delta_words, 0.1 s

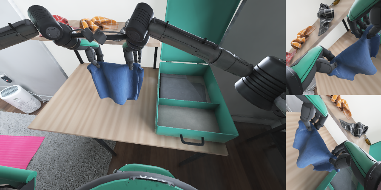R -56 290 393, 0 100 0, -31 0 95, 4, tips 17 41 123, 21 61 126, 4 59 125, -13 55 122, -28 55 109. L -204 294 412, 1 100 -1, -27 0 -96, 2, tips 17 -43 122, 21 -61 126, 5 -59 125, -13 -55 122, -27 -55 109. Base. Head 7 46. Camera 573, -1 78 63, 100 1 0

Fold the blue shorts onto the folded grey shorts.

R right 20 up 36 near 7 tipaway 0 close 4t502525488i499483494m500492497r500498499 L right 19 up 37 near 5 tipaway 0 close 2t501478489i499518493m500509496r500501500 B500500500 E499500
